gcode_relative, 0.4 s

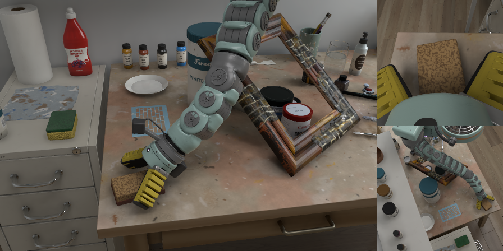R 321 533 20, 43 65 -63, 83 -56 0, 87. Camera -86 889 515, 49 -67 -55, -80 -59 0

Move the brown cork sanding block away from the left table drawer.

G91 G1 X0.0 Y0.0 Z0.0 A0.0 B0.0 C0.0 S47.1
